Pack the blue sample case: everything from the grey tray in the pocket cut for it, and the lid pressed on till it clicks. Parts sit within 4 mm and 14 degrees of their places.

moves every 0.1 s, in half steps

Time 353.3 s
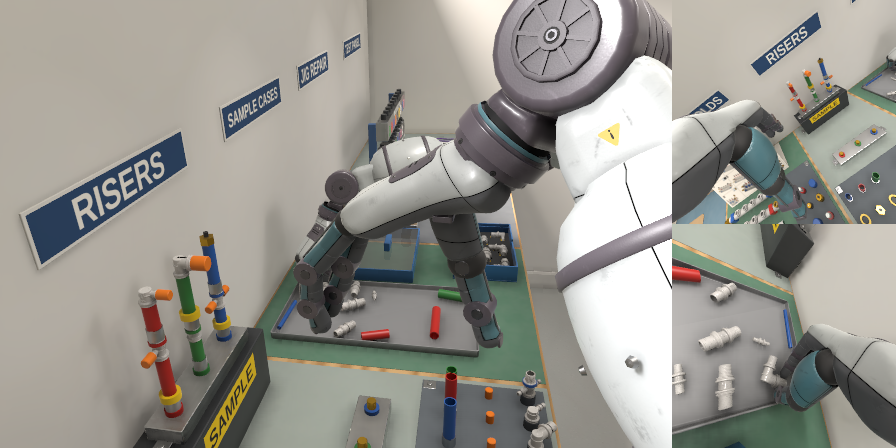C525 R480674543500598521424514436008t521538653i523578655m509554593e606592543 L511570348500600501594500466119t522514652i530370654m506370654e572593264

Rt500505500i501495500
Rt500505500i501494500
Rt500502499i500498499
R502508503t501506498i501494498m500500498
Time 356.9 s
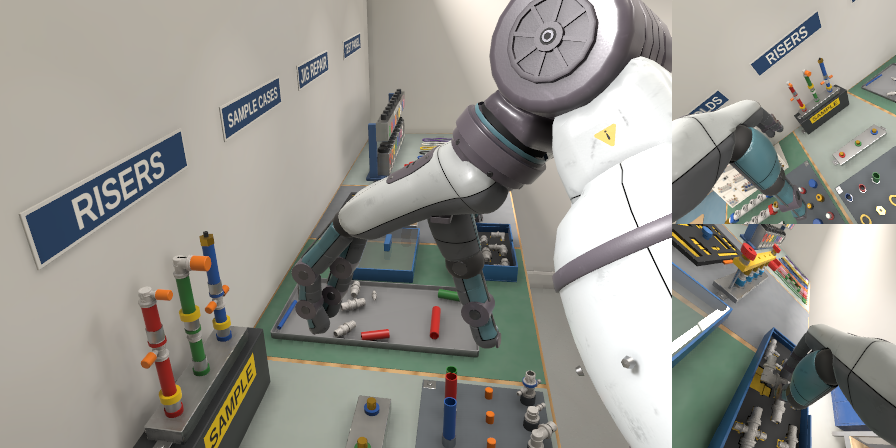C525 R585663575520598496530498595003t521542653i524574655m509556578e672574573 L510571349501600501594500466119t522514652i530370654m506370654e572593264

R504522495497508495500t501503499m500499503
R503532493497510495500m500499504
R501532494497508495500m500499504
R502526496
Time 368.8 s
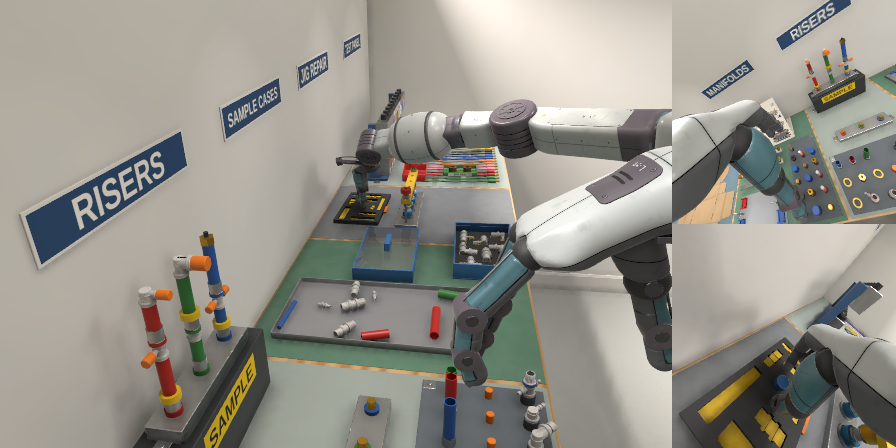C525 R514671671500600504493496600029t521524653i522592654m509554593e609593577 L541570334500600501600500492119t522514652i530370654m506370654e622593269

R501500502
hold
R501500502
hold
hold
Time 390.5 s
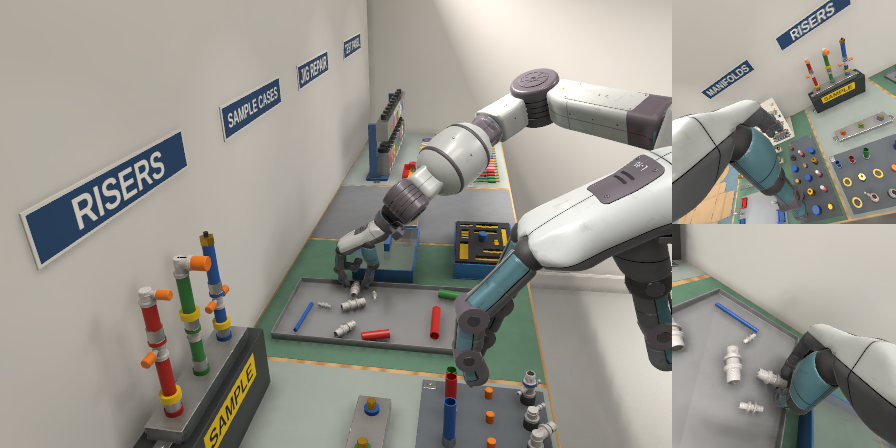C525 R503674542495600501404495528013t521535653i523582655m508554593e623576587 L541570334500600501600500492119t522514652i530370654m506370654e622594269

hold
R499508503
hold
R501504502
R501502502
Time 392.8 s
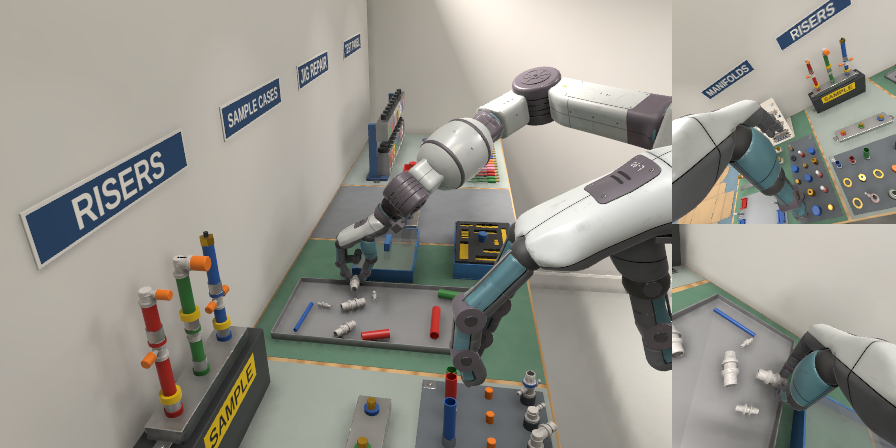C525 R503670542495600501404495528001t522542653i524574654m509554586e625575588 L540571334500600501600500492119t522514652i530370654m506370654e622594269

R507416503506500498500e519464507
R536422522506502498500i501491498m500500496e546466520
R570444545505502497500
R594474561507502496500m500500497
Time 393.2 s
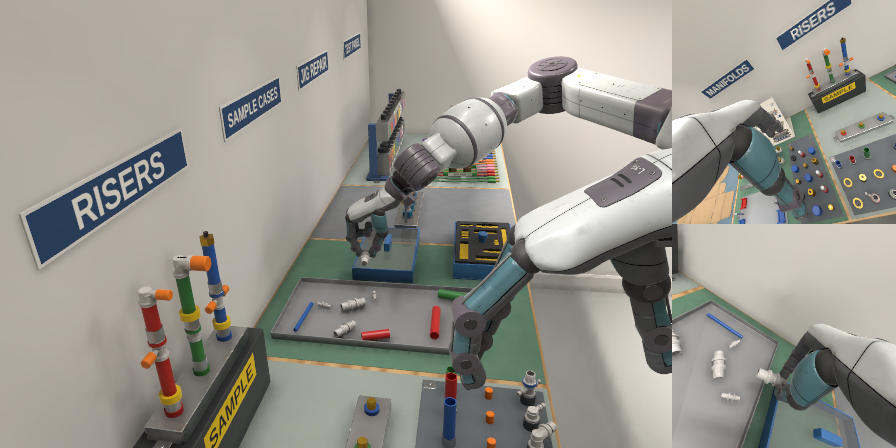C525 R513654548497600505404495528001t522542653i524574655m509554581e635570592 L540571334500600501600500492119t521514652i530370654m506370654e622593269

R602490565507502496500m500501498
R603502567507502496500
R602504565507500496500
R602504565507500496500
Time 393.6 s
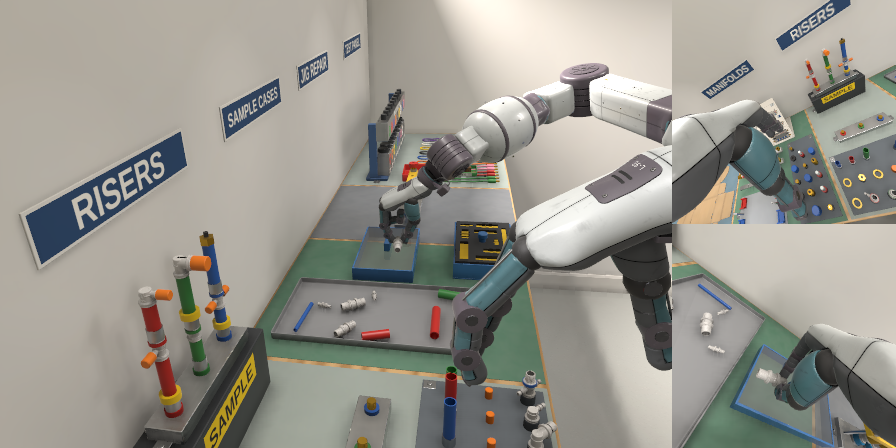C525 R535654562499599511404496529002t522542653i524574655m509555580e659576600 L541571334500600501600500492119t522514652i530370654m506370654e622593269

R604502566504502495500
R604504566504502495500
R603504567507502496500
R602504565507502496500e624546493
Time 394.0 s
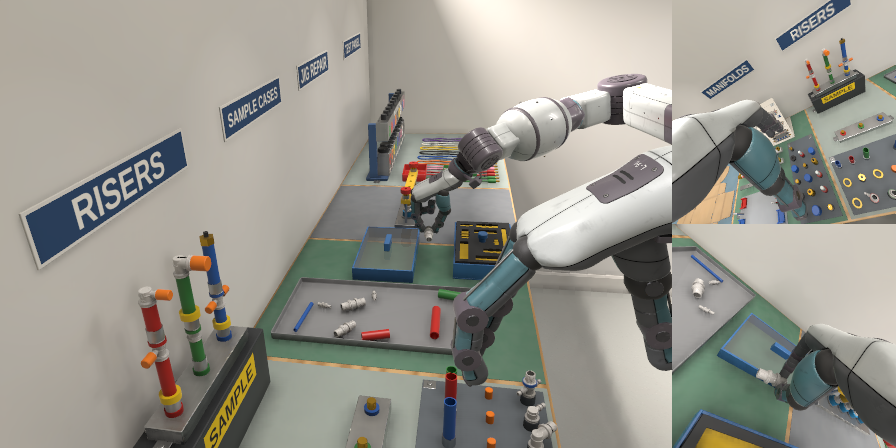C525 R557654577501599515405497530002t522542653i524574655m509555580e685584602 L541570334500600501600500492119t522514652i530370654m506370654e622593269

R601504564507502496500e620550487
R597504561507500496500e616548480
R590502558507500496500e605542475
R576502548
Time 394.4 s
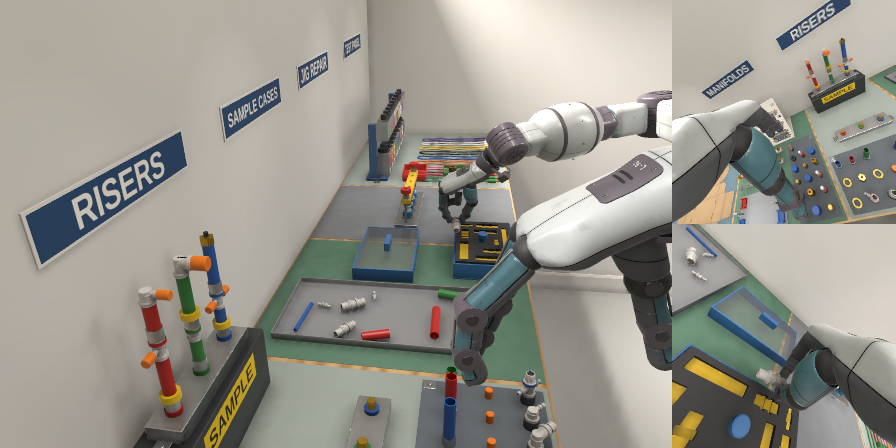C525 R576655588503598519405497530002t522542653i524574655m509555580e710594598 L541570334500600501600500492119t522514652i530370654m506370654e622593269

R557502537
R530502521501502497500
hold
hold
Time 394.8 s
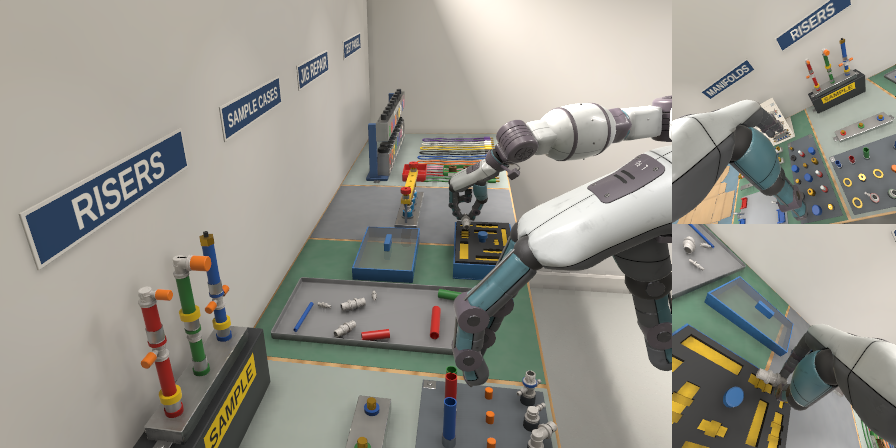C525 R583655593505598520405498531002t522542653i524574655m509555580e719597595 L541570334500600501600500492119t522514652i530370654m506370654e622593269

hold
hold
hold
R503498501
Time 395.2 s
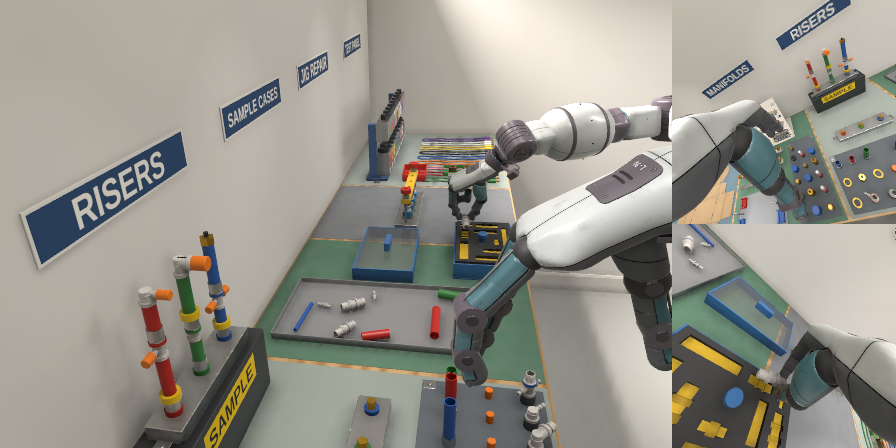C525 R583655593505598520405499531002t522542653i524574655m509555580e719596595 L541570334500600501600500492119t522514652i530370654m506370654e622593269

hold
R500498500
hold
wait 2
R499514503501502502500t501507498i501493497m500501499
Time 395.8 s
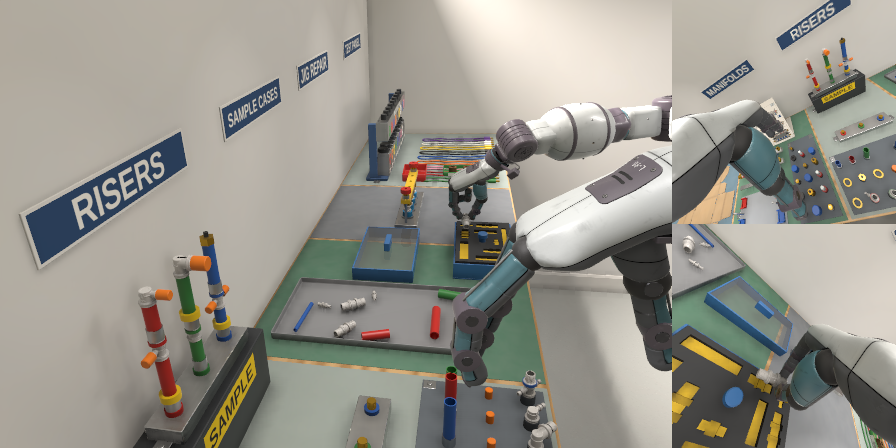C525 R584655593505598520405499531002t522542653i524574655m509555580e719597595 L541570334500600501600500492119t522514652i530370654m506370654e622593269

R499528503503504501500t501506499i501494498
R500532504503504501500t501504499i501496498e496504500
R500528504i501496499e497506499
R500522504500502500500t500503499i500497499m500499502
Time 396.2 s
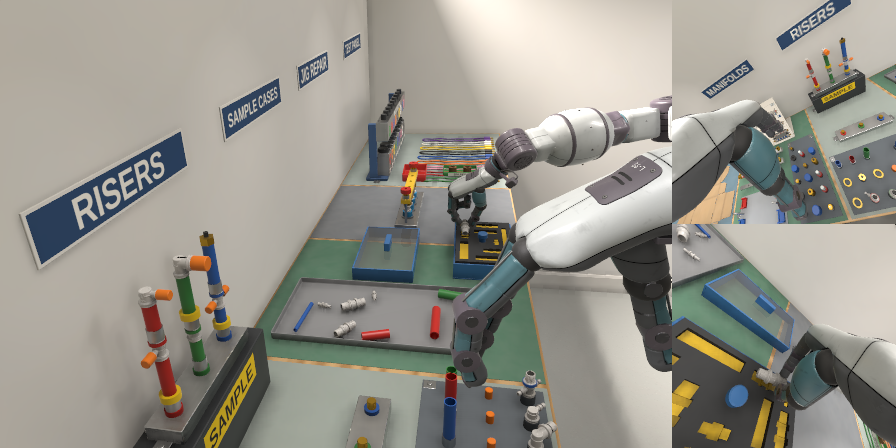C525 R584661594505598521406498533003t522542653i524575654m509556579e718597595 L541571334500600501600500492119t522514652i530370654m506370654e622594269

R501514502
R499508498m500499503
R500504496i500497500m500500503
R498500494i500498500
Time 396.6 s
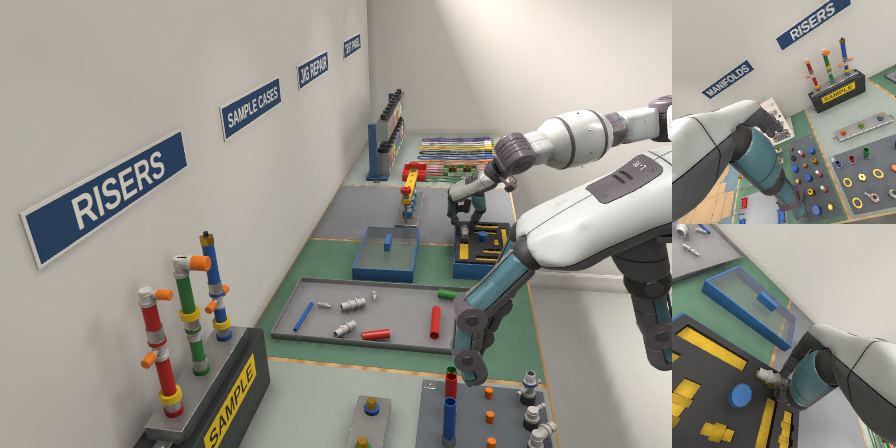C525 R583663594505598521406498534003t522541653i524575655m509555582e718596595 L541570334500600501600500492119t522514652i530370654m506370654e622593269

R498500494t500502499m500500502
R498500494t500503500i500496499
R500500493
Rm500500501
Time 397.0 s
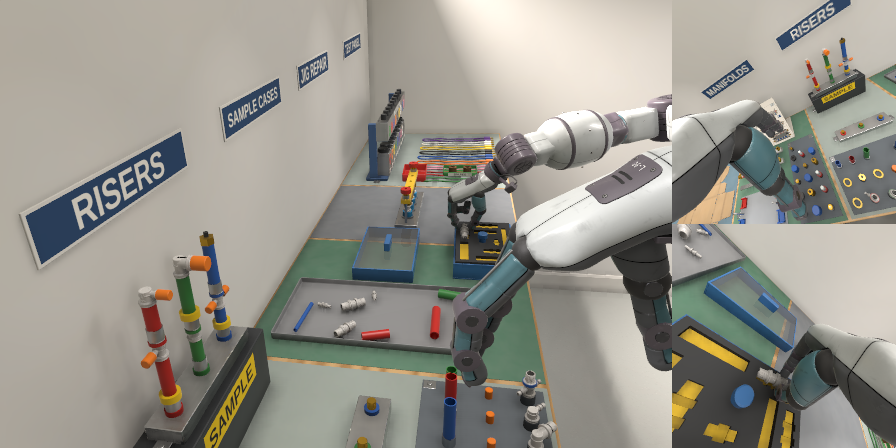C525 R583663593505598521406498534003t521541653i524575655m509555584e717596596 L541571334500600501600500492119t522514652i530370654m506370654e622593269

Rt501503499
R499500498
hold
Ri500497499
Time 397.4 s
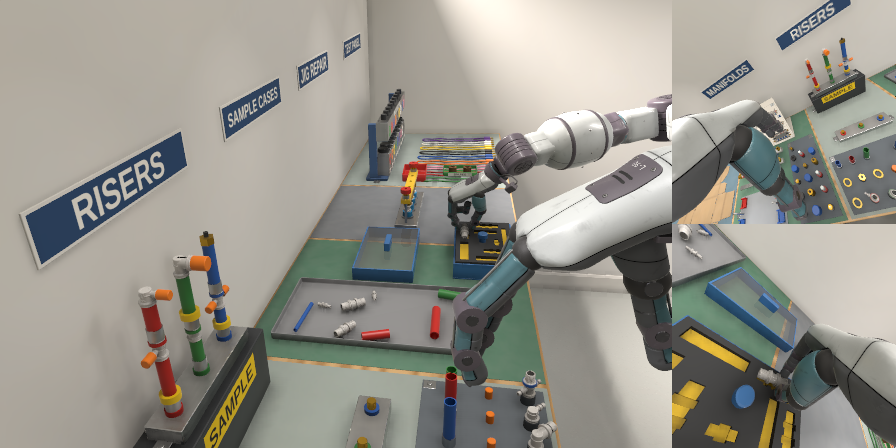C525 R583663593505598521406498534003t521542653i524575655m509555584e717596596 L541570334500600501600500492119t522514652i530370654m506370654e622593269

Rt500501500i500499500
Rt500499500i500501500
hold
Rt500499500i500501500
Ri500501500
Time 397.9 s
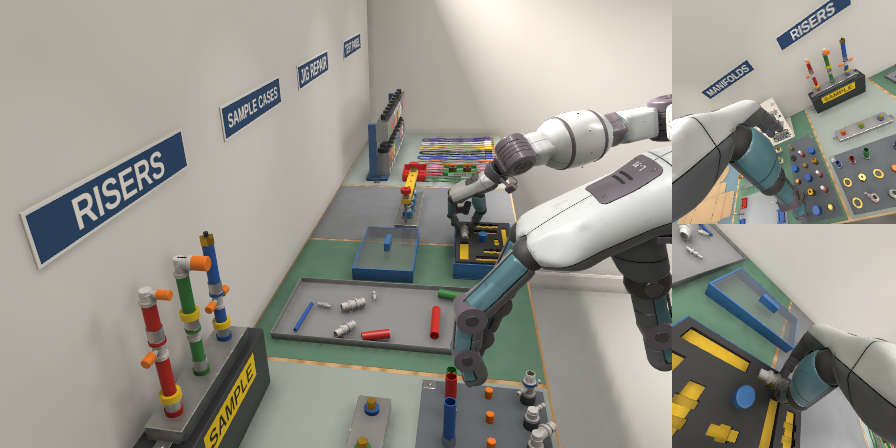C525 R583663592505598521406498534005t521540653i524576655m509555584e717596596 L541571334500600501600500492119t522514652i530370654m506370654e622593269

Rt501498500i500502500
hold
Rm500500503
Rt500499500m500499504
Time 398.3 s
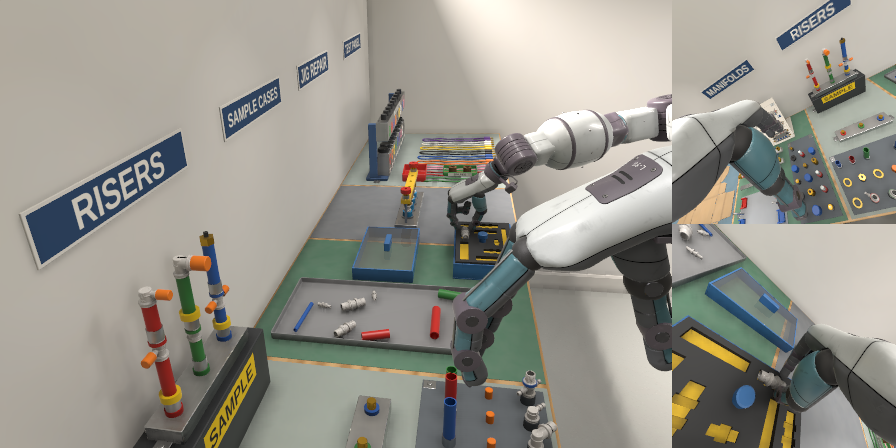C525 R583663592505598521406498534007t521538653i524578655m509555585e717596596 L541570334500600501600500492119t522514652i530370654m506370654e622593269

Rm500500506
Rm500499504
R500496500m500500503
R499476498m500500502
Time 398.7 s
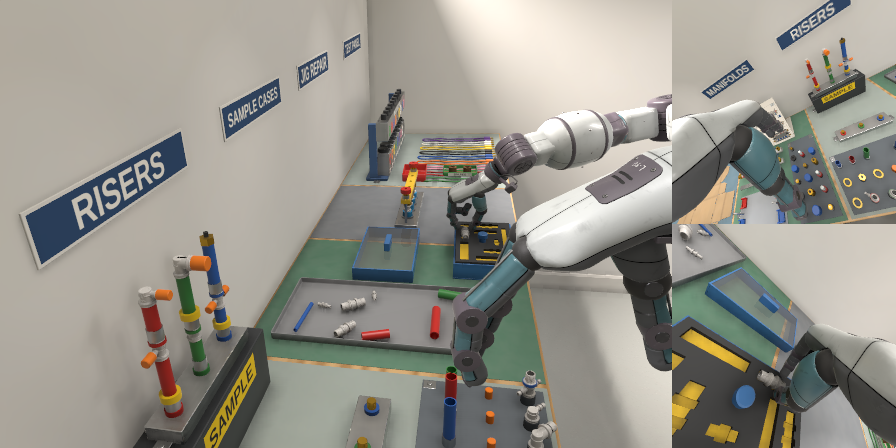C525 R583662592505598521406498534007t521538653i524578655m509554591e717596596 L541571334500600501600500492119t522514652i530370654m506370654e622593269

R495458492501500502500
R477454475500498507500e488502503
R453464457496494512500e472502508
R429480441495492518500
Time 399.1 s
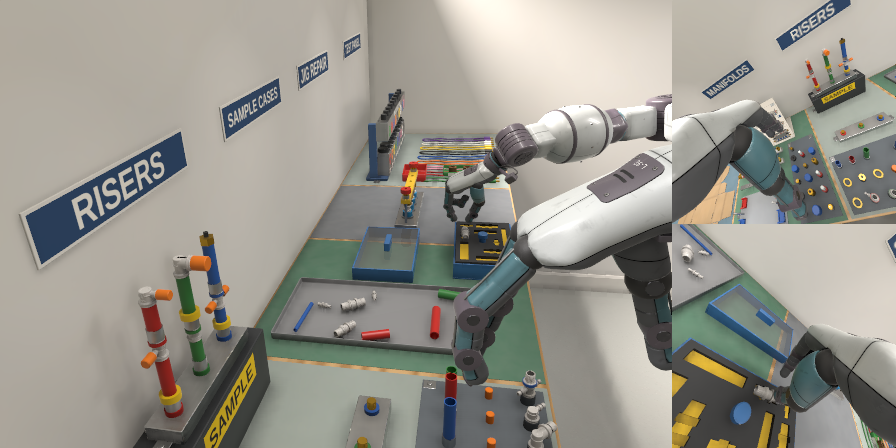C525 R578654587500598520406493532008t521538653i524578655m509554592e714596596 L541570334500600501600500492119t522514652i530370654m506370654e622593269

R414498429496490519500
R407504422495490522500
R408506421495490522500
R410506423494490523500
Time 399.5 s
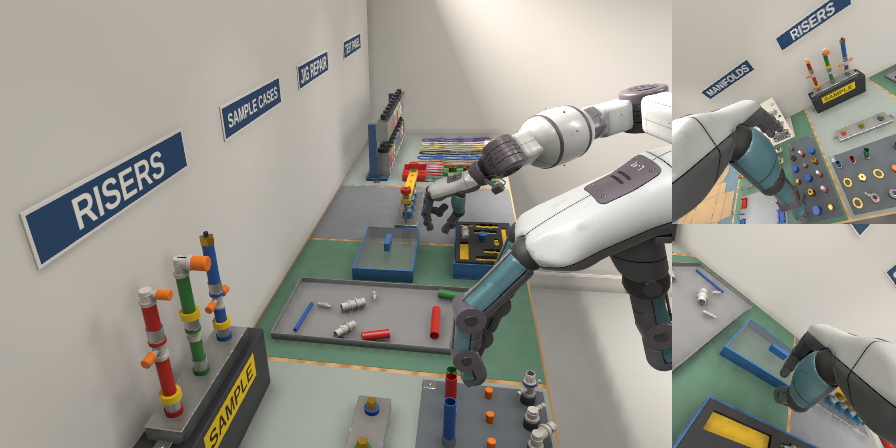C525 R561654574486598517405482527008t521538653i524578655m509554592e697589601 L541571334500600501600500492119t522514652i530370654m506370654e622593269

R410506423494490523500
R410506423492490522500
R408508424492488522500
R408510424492488522500
